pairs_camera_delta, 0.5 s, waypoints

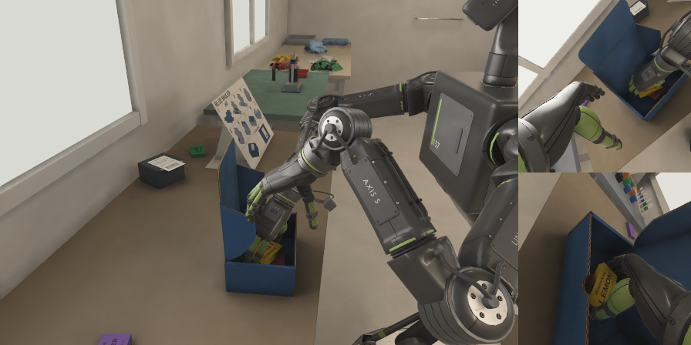R 14 201 952, -20 81 56, -57 36 -74, 90, tips 15 -5 124, 21 100 125, 4 99 125, -13 99 121, -28 94 107. L 50 86 726, 3 90 43, 91 16 -38, 96, tips 15 9 124, 21 -104 125, 4 -104 125, -12 -105 122, -28 -103 103. Base. Camera 1435, 0 -90 -44

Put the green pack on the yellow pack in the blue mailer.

R: position x=+10 y=-54 z=-27 grip=+6 thumb thumb_x=+0 thumb_y=-7 thumb_z=-1 index index_x=+0 index_y=+6 index_z=-1 middle middle_x=+0 middle_y=+7 middle_z=+0 ring ring_x=+0 ring_y=+8 ring_z=+0 little little_x=+0 little_y=+11 little_z=-6 | L: position x=-50 y=-99 z=-49 rotation rx=-0.2 ry=+0.0 rz=+0.1 thumb thumb_x=+0 thumb_y=+4 thumb_z=-1 index index_x=+0 index_y=-1 index_z=+0 middle middle_x=+0 middle_y=-3 middle_z=+0 ring ring_x=+0 ring_y=-1 ring_z=+0 little little_x=+0 little_y=-1 little_z=-1 | base forward=+1 left=+0 turn_left=+0.0
